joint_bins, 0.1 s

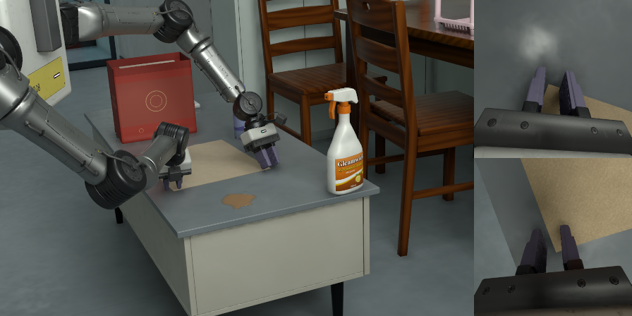R joints 36 -15 -83 73 -132 66 -30, 274 298 22, -18 47 -87, 93 35 0, 22. L joints 84 56 -137 78 -29 18 -73, 529 437 21, 35 -36 -86, -71 -70 0, 23. Torso joints 61. Base. Camera 703 -1496 714, -13 94 -33, 99 11 -7

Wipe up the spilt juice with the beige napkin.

128 128 128 128 128 128 128 52 128 128 128 129 126 127 130 52 128 128 128 128
